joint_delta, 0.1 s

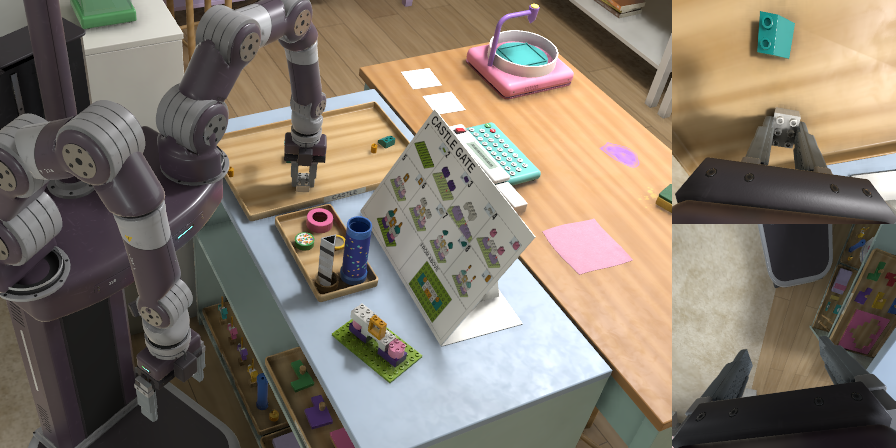R joints -12 18 31 122 0 10 12, 323 -133 148, 0 0 -100, 0 100 0, 94. L joints 92 39 46 81 -1 14 -143, 46 551 24, 0 0 -100, 78 63 0, 31. Torso joints 738. Base. Camera 985 -687 1325, -41 61 -68, 79 61 7

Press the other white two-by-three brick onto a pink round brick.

L500500500500500500500490 B500500500
